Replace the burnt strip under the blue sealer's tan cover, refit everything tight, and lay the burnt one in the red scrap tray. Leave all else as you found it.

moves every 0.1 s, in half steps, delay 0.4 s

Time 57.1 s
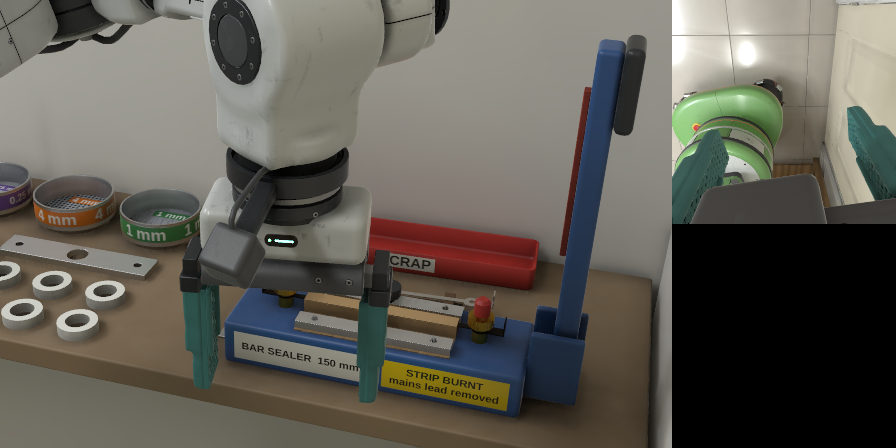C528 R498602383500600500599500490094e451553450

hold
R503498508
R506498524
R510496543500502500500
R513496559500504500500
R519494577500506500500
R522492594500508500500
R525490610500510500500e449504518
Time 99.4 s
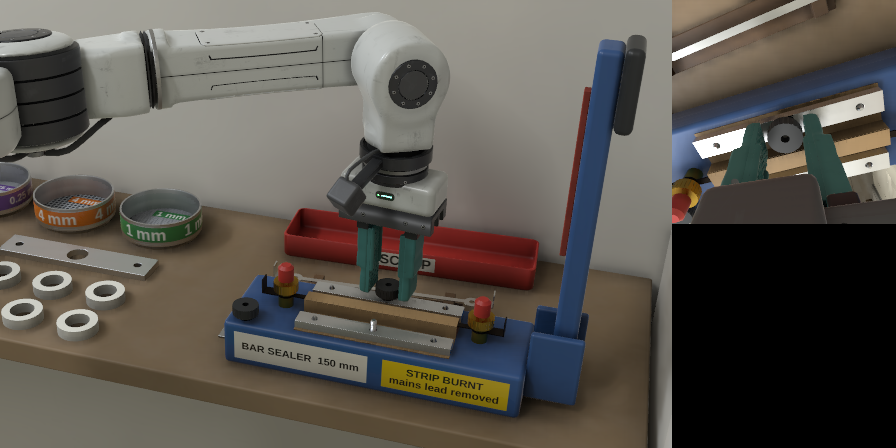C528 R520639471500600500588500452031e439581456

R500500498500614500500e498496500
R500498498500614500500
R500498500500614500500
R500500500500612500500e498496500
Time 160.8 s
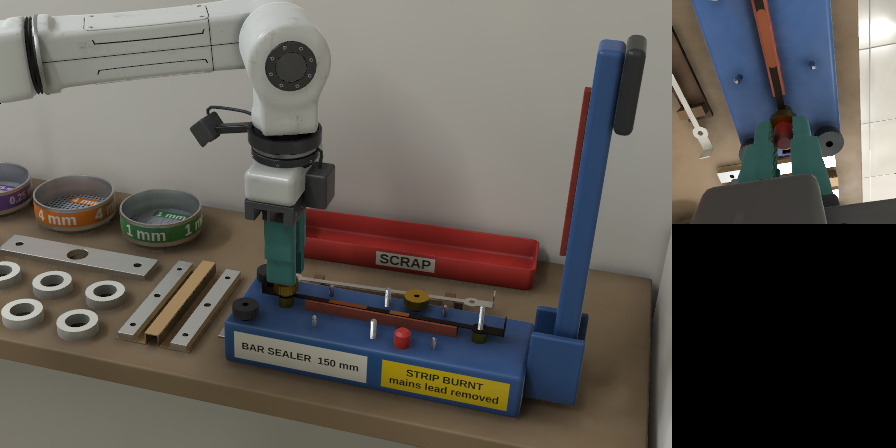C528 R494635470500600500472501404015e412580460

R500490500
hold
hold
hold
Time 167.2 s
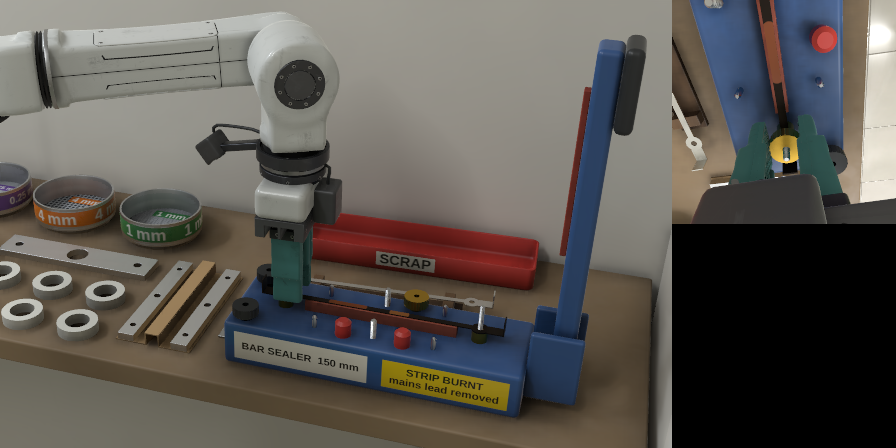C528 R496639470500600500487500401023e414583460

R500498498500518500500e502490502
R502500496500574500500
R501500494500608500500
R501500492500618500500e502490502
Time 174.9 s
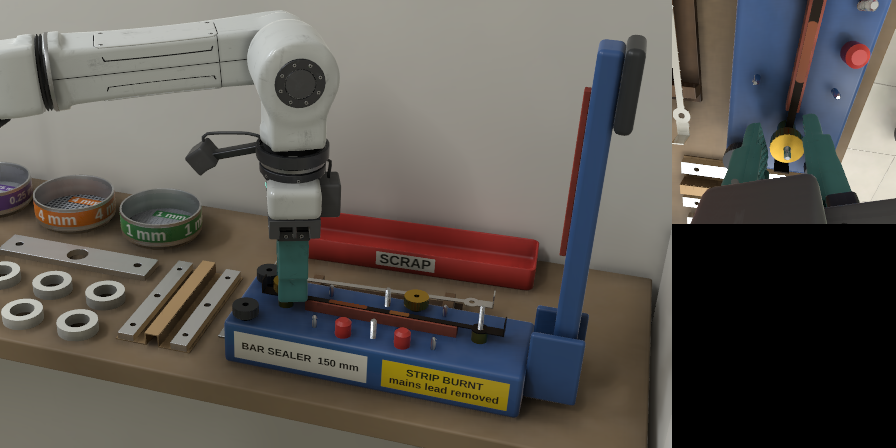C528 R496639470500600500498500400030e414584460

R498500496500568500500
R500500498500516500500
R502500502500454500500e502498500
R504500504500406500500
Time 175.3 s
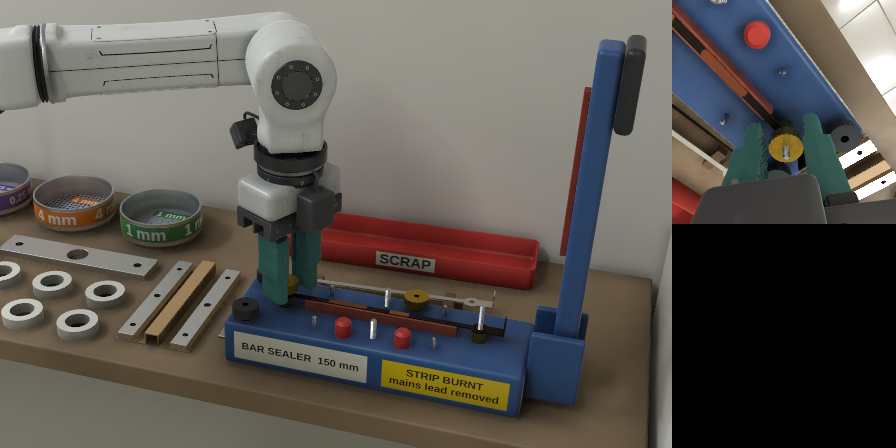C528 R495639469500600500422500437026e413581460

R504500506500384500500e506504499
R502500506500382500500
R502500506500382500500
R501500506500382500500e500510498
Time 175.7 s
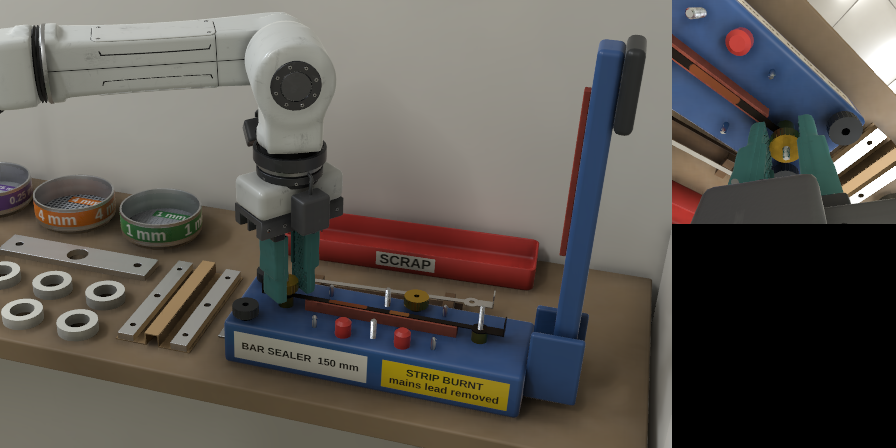C528 R495639469500600500425500434023e413581460

R499500508500382500500
R499500506500390500510e500504500
R498500504500432500507
R500500502500484500500
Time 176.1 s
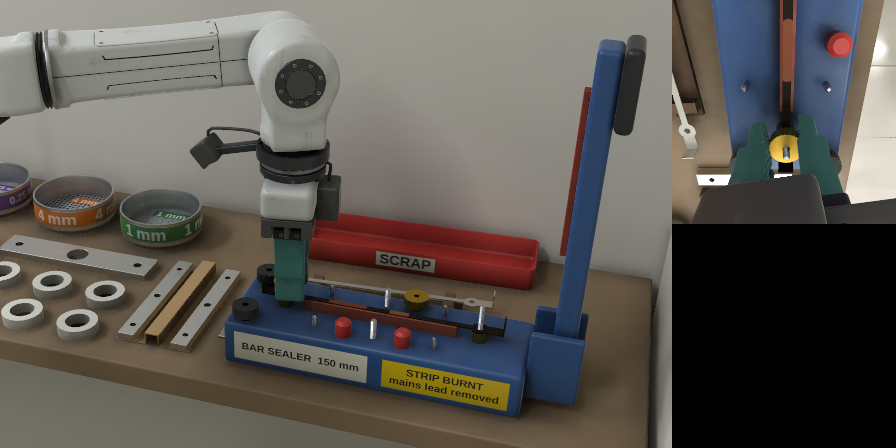C528 R496639470500600500502500400023e414583460

R502500500500546500500
R502500496500594498500
R501500492500616498500e500488502
R499500492500618500500
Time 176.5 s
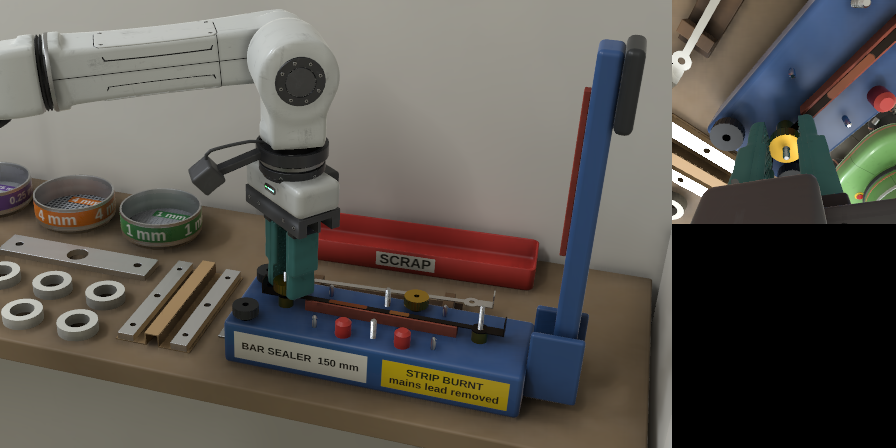C528 R496639471499600500559500420023e414584460

R499498494502618500500
R498498494500618500500e494492501
R496498494500618500500
R496500494500612500489e496486502
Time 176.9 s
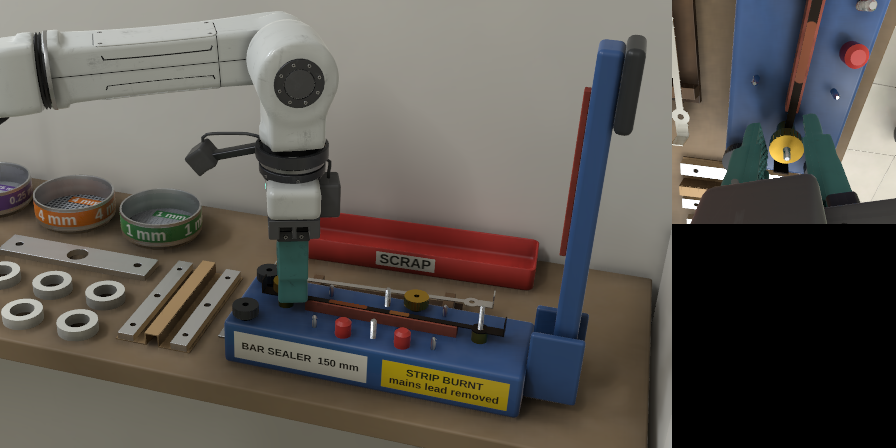C528 R496639470500600500498500400030e414583460

R498500496500570500500
R498498500500514500500
R502498502500452500500
R502498504500406500500
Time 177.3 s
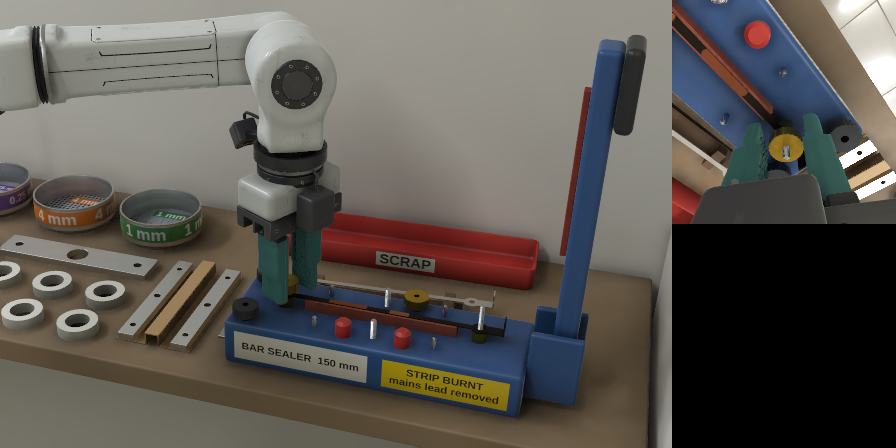C528 R495639469500600500423500437030e413581460

R502498506500386500500e502510498
R503498508500382500500
R501498508500380500500e504504500
R501498508500380500500e502504500
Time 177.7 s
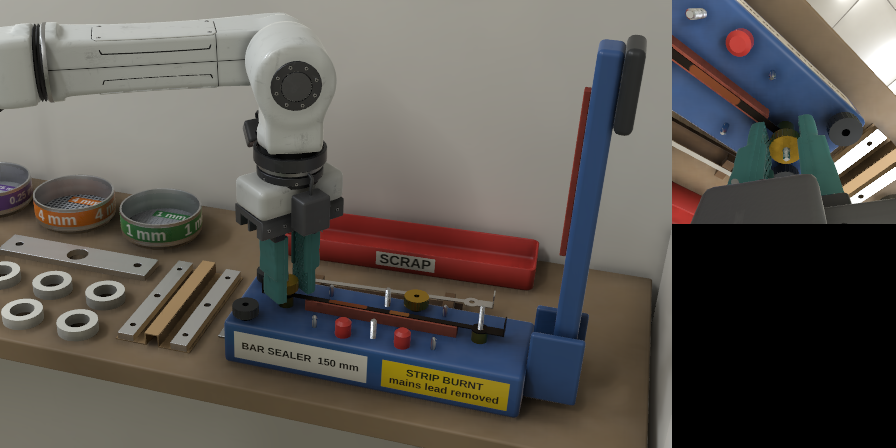C528 R495639469500600500425500434024e413581460

R499498508500382500500e504506500
R497498506500390500500e500512498
R496498504500430500500
R498498502500472500500
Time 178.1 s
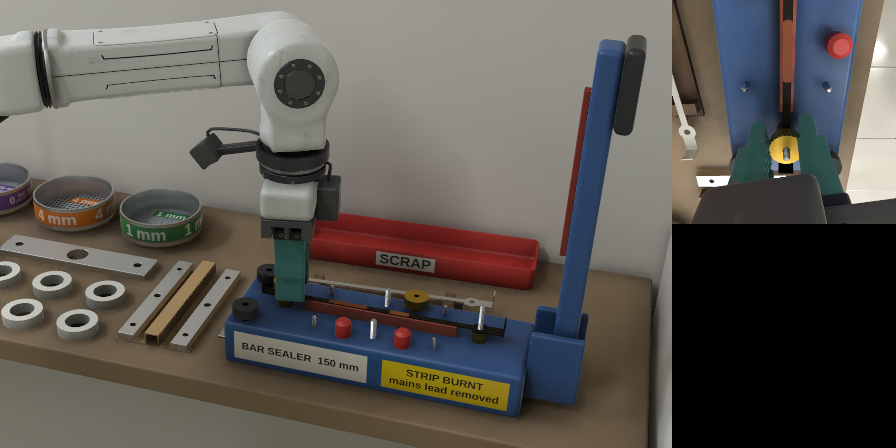C528 R496639470500600500502500400024e414583460

hold
hold
R500498502500504500510
R500498500500514500506
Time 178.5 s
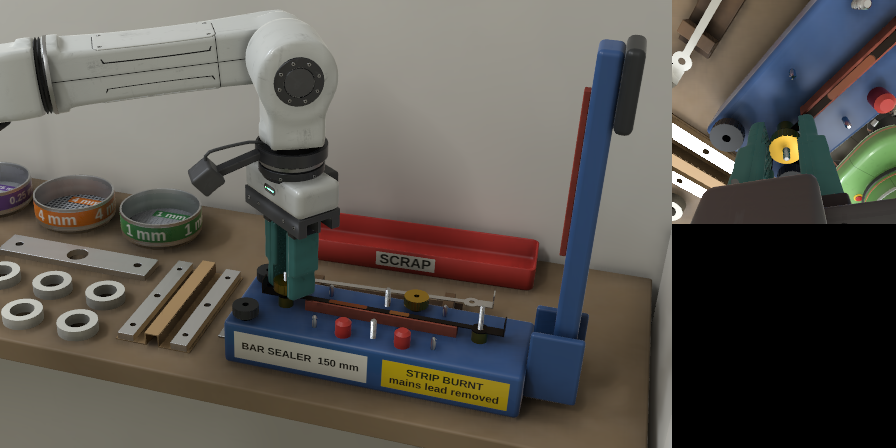C528 R496639471500600500561500421024e414585460

R500498498500552500500
R502500496500594500500e500486502
R501500494500614500500
R501500492500618500500
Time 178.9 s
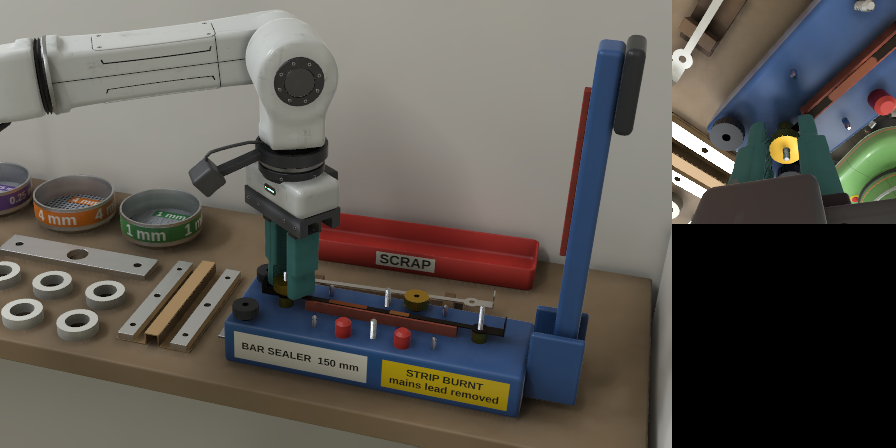C528 R496639471500600500560500420024e414585460

R499500492500620500500e500488502
R498500494502620500500e496486502
R496498494502618500500
R496500494500610500490
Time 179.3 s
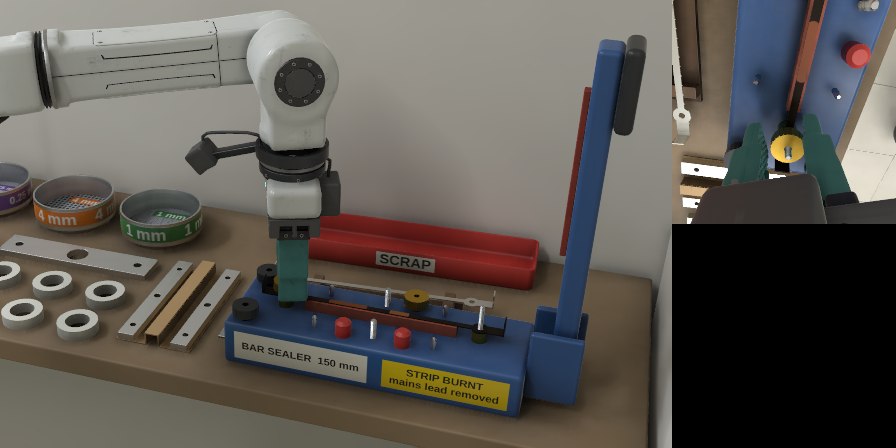C528 R496639471500600500498500400030e414583460

R496498496500568500500
R498500500500514500500e496496500
R502500502500452500500
R504498504500408500500e506502499
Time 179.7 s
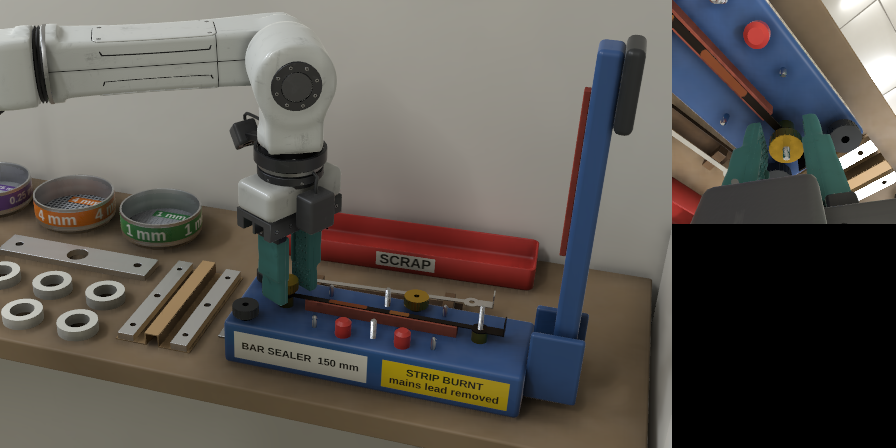C528 R495639469500600501422500437030e413581460

R504498506500386500500
R504498506500382500500e508506499
R503498508500380500495
R501498508500380500500e504506500
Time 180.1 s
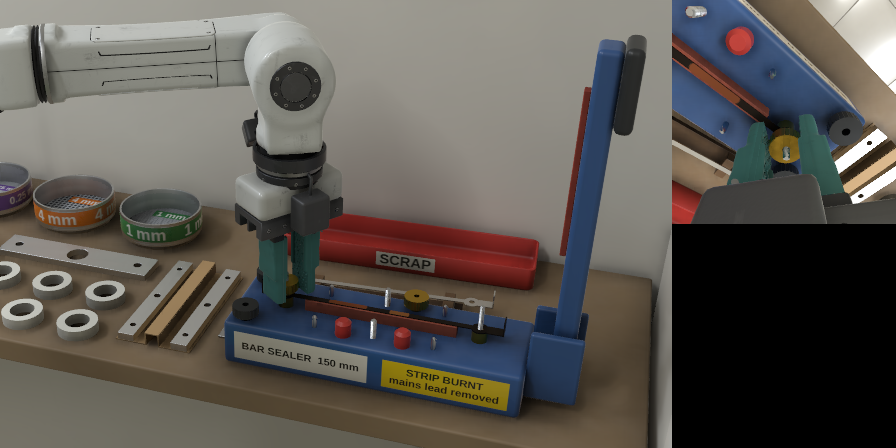C528 R495639469500600500425500434024e413581460

R499498508500382500500e498510498
R499498508500390500510e498508498
R499498506500432500506
R500498504500484500500
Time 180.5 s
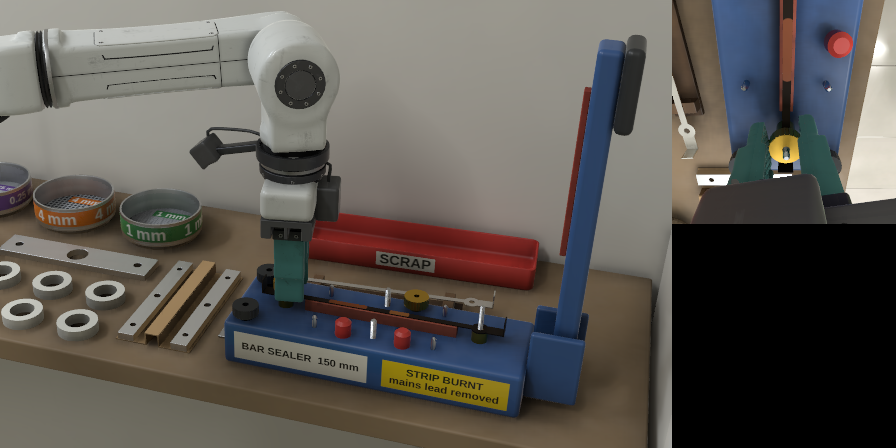C528 R496639470500600500502500400024e414583460

R502498500500546498500
R504498496500594498500e500488502
R501500492500616500500
R499500492502620500500
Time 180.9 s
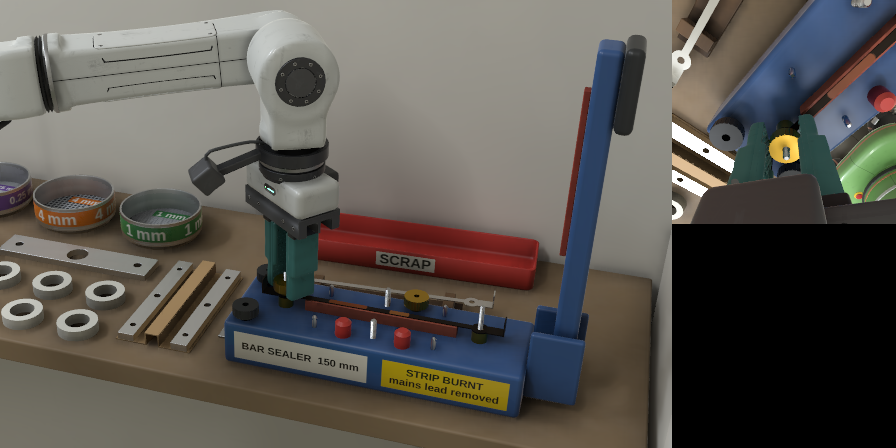C528 R496639471499600500560500420024e414584460

R498500494500618500500e494492501
R498498494500618500500
R498500494500618500500e498486502
R496500494500610500489
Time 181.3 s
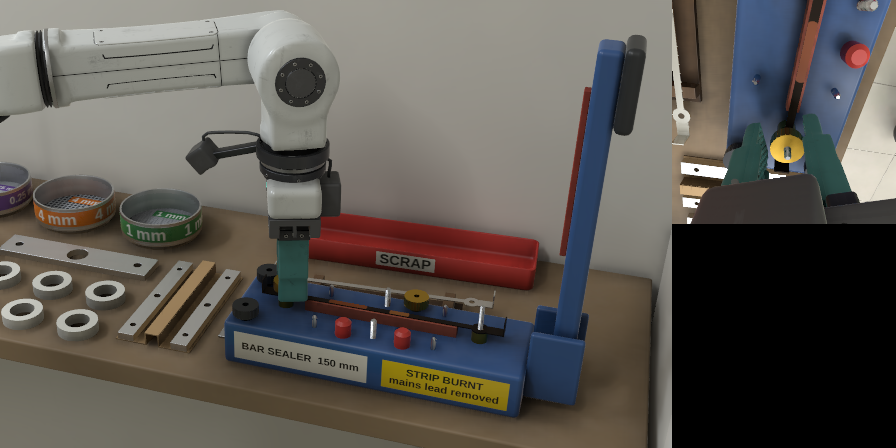C528 R496639470500600500497500400030e414583460

R496498498500568500500
R498498500500516500500
R502500502500454500500
R504500504500406500500e506504499
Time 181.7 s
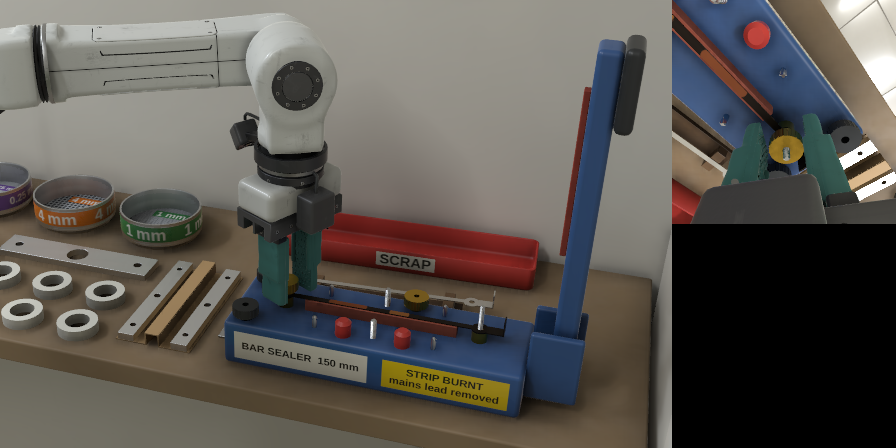C528 R495639469500600500423500437030e414581460

R504500506500386500500
R504500506500382500500
R503500508500382500500e506506499
R503500508500380500500
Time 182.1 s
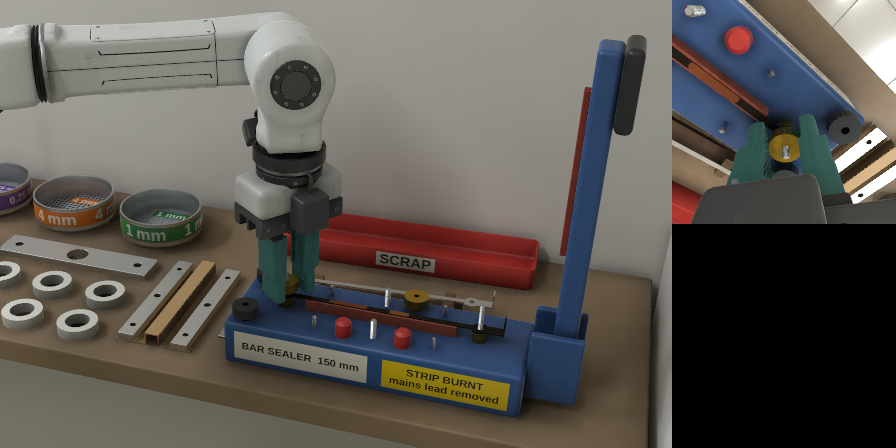C528 R495639469500600500425500434023e413581460

R501500508500380500500
R499500508502390500500e498510498
R501500506502430500500e502500500
R501500506502472500500
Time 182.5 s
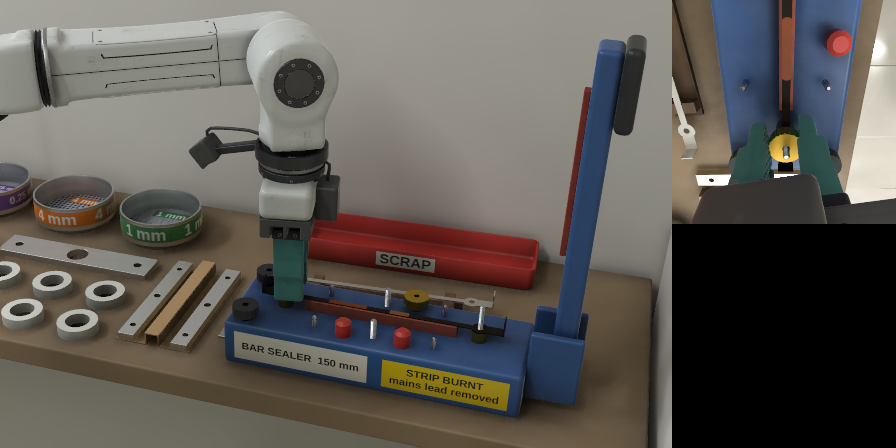C528 R496639470500600500502500400023e414582460

hold
hold
R500500500500500500500
hold
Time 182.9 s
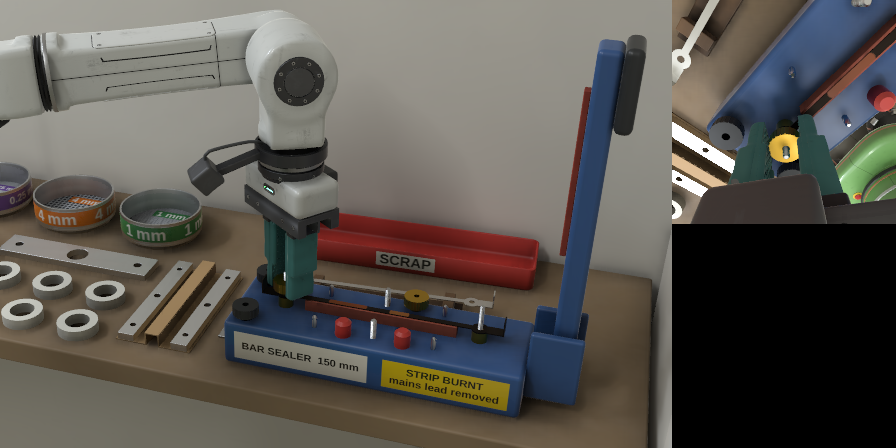C528 R495639471500600500561500421023e414584460

hold
hold
R500500500500500500500
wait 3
R500500500500500500510
R500500502500504500507
R502500504502514500500
R502500502502552500500
R504500498500594500500
R501498492500614500500e500488502
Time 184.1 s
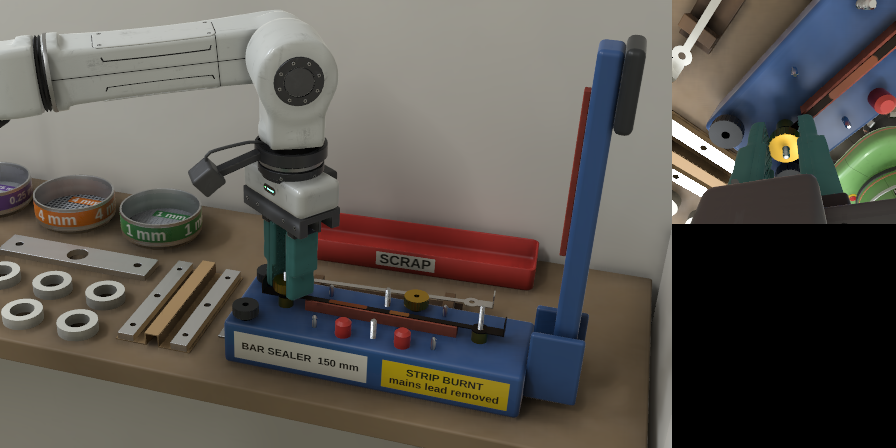C528 R495639471500600499562500422023e414584460

R499498492500618500500e496484502
R498500494500618500500e498486502
R498500494500618500500
R496500494500620500500
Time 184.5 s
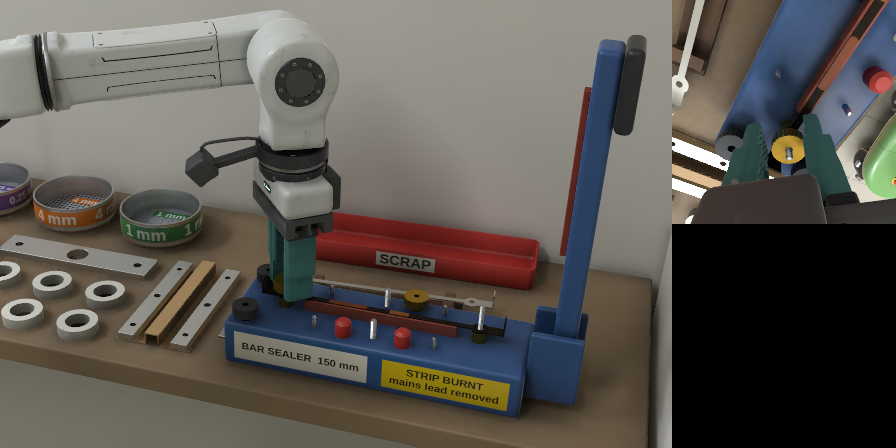C528 R496639471500600500529500404030e414584460

R496500496500612500489e492492501
R498500496500568500500
R500498500500514500500
R502498502500452500500
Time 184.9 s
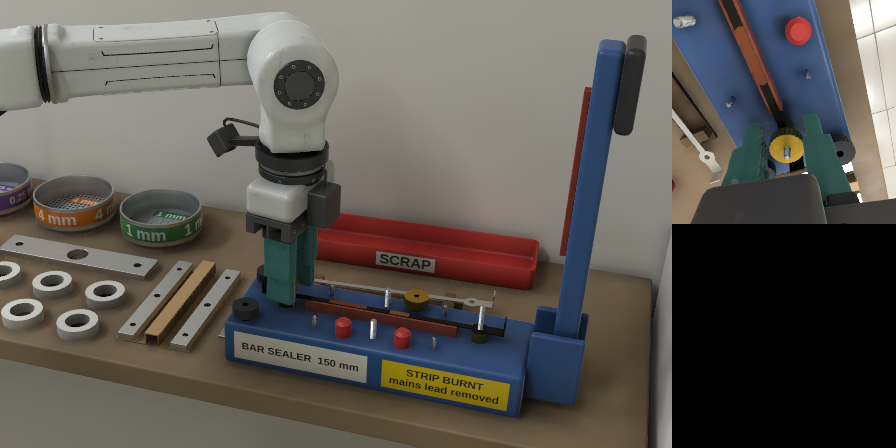C528 R496639470500600500447500416030e414581460

R502498504500406500500e506506499
R504498506500386500500
R504498506500382500500e506504499
R503498508500382500500
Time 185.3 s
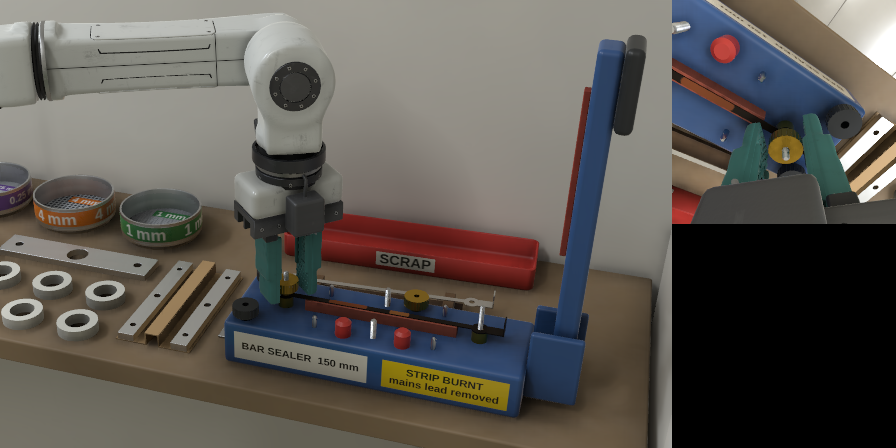C528 R495639469500600500412500452029e413580460

R501498508500382500500
R501498508502380500500e498510498
R499498508502388500510e498508498
R499498506500432500506e500500500
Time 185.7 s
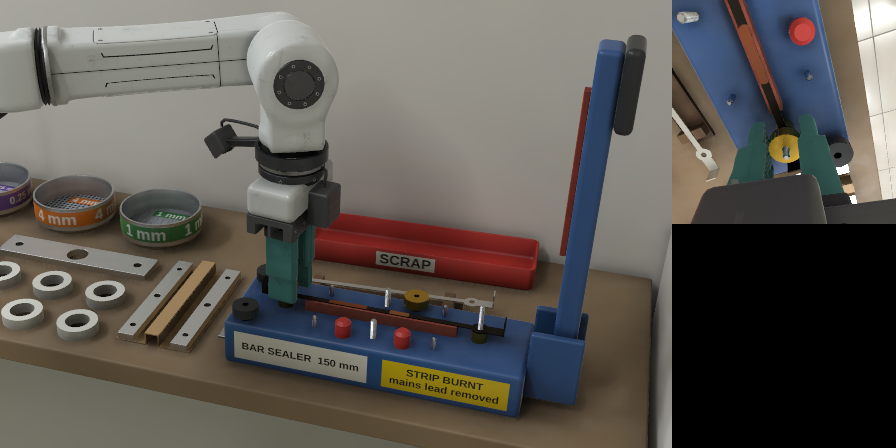C528 R496639470500600500470500405024e414582460

R500498504500486500500
R502498502502546498500
R504500496502594498500
R501500494500616500500e502488502
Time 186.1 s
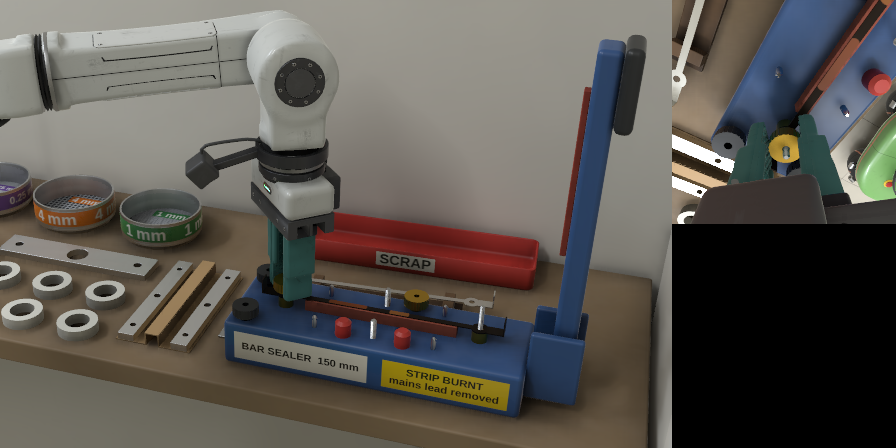C528 R495639471499600500552500414024e414584460

R499500492500618502500
R498500494500618500500
R498500494500618500500e492492501
R496500494500618500500
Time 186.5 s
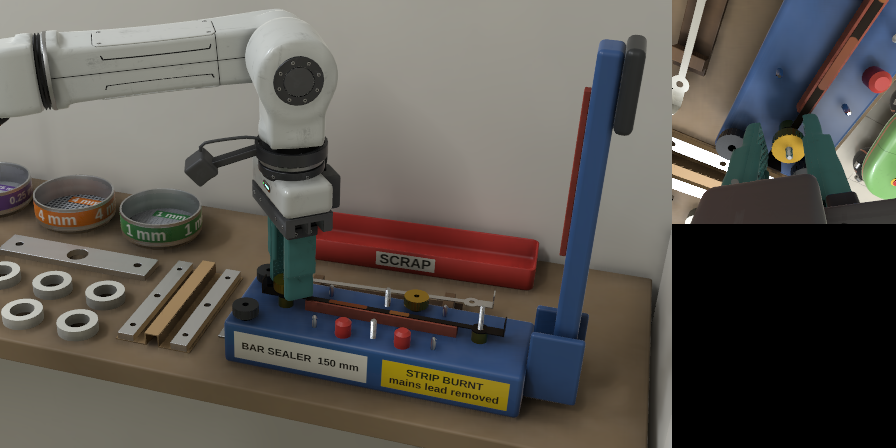C528 R496639471500600500530500404030e414584460

R496498494500610500489e496486502
R498500496500568500500
R500498500500516500500
R502498502500454500500
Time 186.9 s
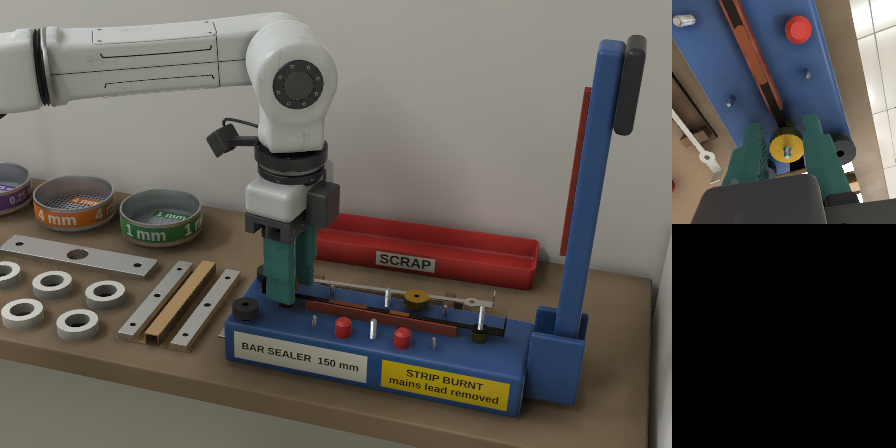C528 R495639470500600500446500416030e414582460

R504500504500406500500
R504500504500386500500e502510498
R504500506500382500500
R503500508500382500500e506504499
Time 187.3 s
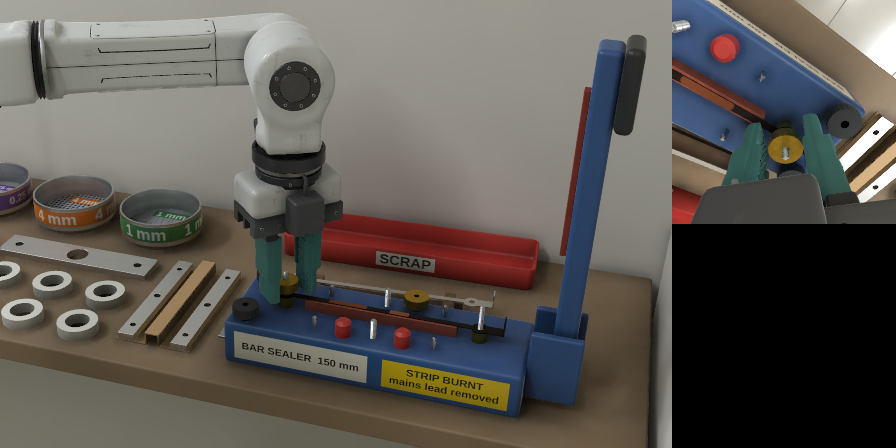C528 R495639469500600500412500452030e413580460

R503500508500380500500e504504500
R501500510502380500500e498510498
R499500510502390500500e498510498
R499500508502430500500
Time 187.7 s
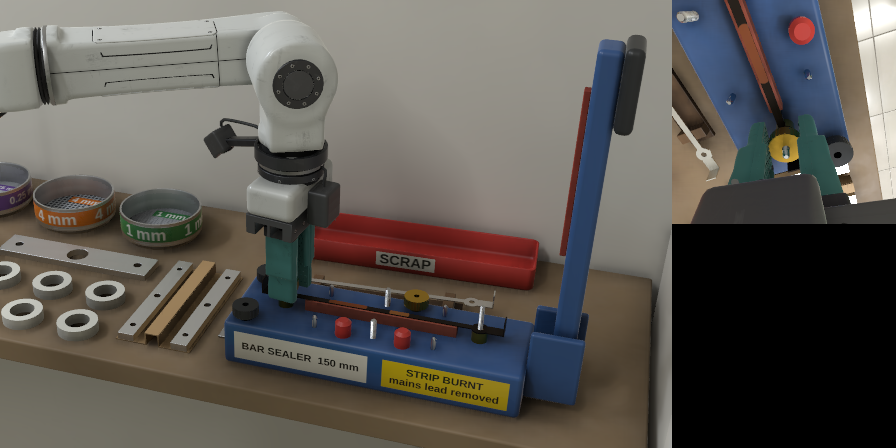C528 R496639470500600500470500405023e414582460

R501500506502472500500
hold
hold
R500500500500500500500
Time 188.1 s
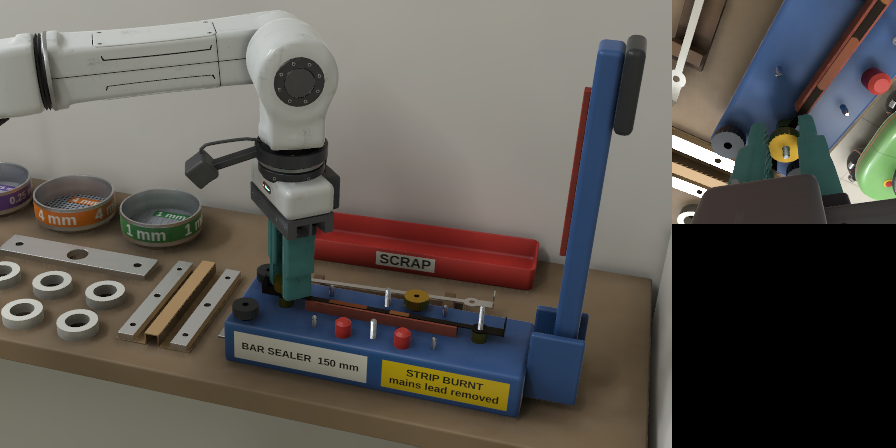C528 R495639471500600499551500414023e414584460

hold
hold
hold
R500500500500500500500
hold
